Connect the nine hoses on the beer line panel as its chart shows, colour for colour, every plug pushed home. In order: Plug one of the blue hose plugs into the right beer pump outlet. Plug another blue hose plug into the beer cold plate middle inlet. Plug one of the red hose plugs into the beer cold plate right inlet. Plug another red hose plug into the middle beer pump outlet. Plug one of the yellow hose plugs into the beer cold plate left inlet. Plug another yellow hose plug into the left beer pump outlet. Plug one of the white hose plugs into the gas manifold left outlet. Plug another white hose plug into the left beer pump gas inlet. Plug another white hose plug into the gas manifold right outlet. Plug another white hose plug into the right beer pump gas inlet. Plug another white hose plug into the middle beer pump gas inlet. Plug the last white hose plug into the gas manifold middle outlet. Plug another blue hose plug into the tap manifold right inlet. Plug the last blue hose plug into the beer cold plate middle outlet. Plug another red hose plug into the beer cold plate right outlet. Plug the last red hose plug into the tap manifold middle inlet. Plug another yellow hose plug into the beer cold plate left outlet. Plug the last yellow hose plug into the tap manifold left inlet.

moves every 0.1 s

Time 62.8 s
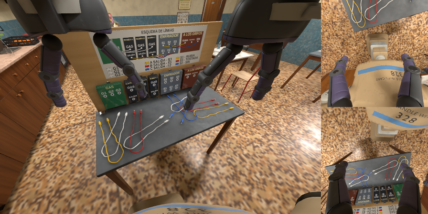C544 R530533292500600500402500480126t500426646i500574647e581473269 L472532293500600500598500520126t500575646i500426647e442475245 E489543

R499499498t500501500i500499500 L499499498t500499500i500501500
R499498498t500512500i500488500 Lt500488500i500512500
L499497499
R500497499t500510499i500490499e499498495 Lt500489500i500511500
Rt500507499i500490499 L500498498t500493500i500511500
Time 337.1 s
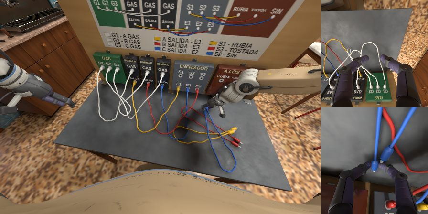C555 R573640350496594534401500487015t500484646i500516647e609540296 L409584313504598521401500517027t500522646i500478646e368510262 E500554

R499503497t500505500i500495500
Rt500506498i500492497
Rt500517492i500476488
Rt500527484i500463476
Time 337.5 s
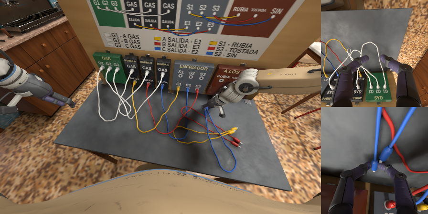C555 R573640350496594534401501487011t500487646i500514646e609540296 L409584313504598521401500517027t500522646i500478646e368510262 E500554

Rt500529482i500460473
Rt500528484
Ri500460474
R500500498
R500492498
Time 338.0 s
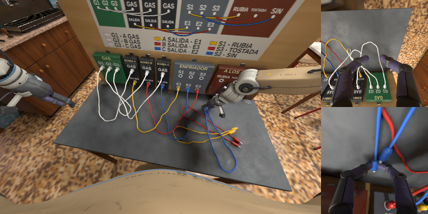C555 R573640350496594534401500487009t500488645i500514646e609541296 L409584313504598521401500517027t500522646i500478646e368510262 E500554

R500482498
R500469498500501500500t500524487i500463478
R502461496t500519491i500471485
R509457492500502500500t500513494i500478490
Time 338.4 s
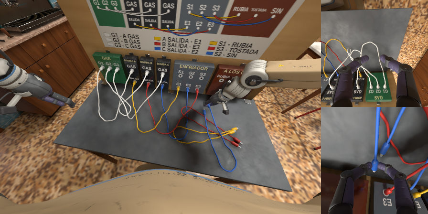C555 R573631349496594534401500488010t500488645i500514646e611534294 L409584313504598521401500517027t500522646i500478646e368510262 E500554

R516458486500503500500t500516493i500474487e516473484
R525465478499504500500t500520491i500470484
R531475472499505500500t500523488i500466480
R534480469499505501500t500525486i500463477
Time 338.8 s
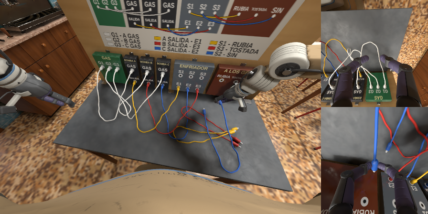C555 R583614341498594534400500493010t500487645i500514646e622525284 L409583313504598521401500517027t500522646i500478646e368510262 E500554

R536482468499505500500t500528483i500460473
R537483467499505500500t500527484
R537483471499506500500
R538480482499507500500
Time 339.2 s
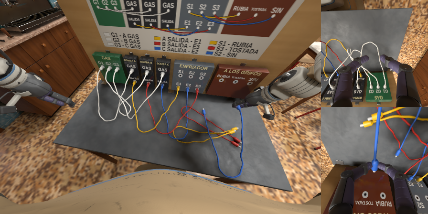C555 R598607328499594534400499501009t500488645i500514646e634526268 L409583313504598521401500517027t500522646i500478646e368510262 E500554

R539478497499507500500
R535480516499507499500
R530482531499506499500e491487515
R524487540499505499500t500524487i500463477e485486526
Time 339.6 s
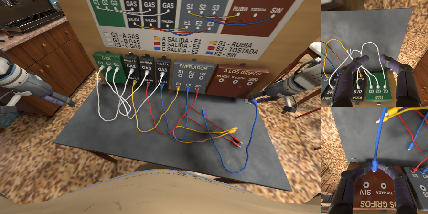C555 R612599334502594533401499510009t500488645i500514646e635524264 L409583314504598521401500517027t500522646i500478646e368510262 E500554

R520492542500505499500t500527484i500460473e482489530
R514501535e483495527
R509505528501502499500t500527485
R505506518
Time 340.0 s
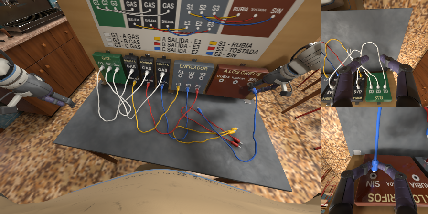C555 R619599349504595532401499515009t500488645i500514646e628522275 L409584313504598521401500517027t500522646i500478646e368510262 E500554

R502503509
R501501504t500524487i500463477
Rt500518491i500470484
Rt500512495i500478490
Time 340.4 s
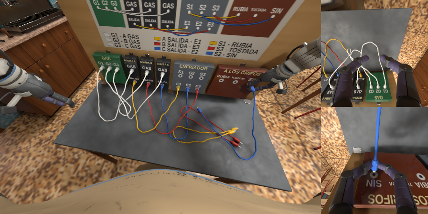C555 R620601352505595532401499515009t500488645i500514646e627522277 L409583313504598521401500517027t500522646i500478646e368510262 E500554

R500499499t500511495i500480491
Rt500512495
hold
hold
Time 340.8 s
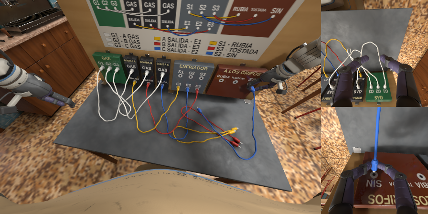C555 R620601352505594533401500515011t500487645i500514646e627522277 L409583313504598521401500517027t500522646i500478646e368510262 E500554

hold
hold
R499498499
R498498499
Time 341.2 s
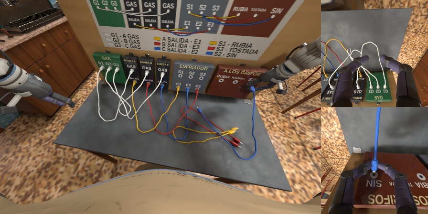C555 R620601352505594533401500515011t500487645i500514646e627522277 L409583313504598521401500517027t500522646i500478646e368510262 E500554

hold
R499499499
hold
hold
R501497504499500500500
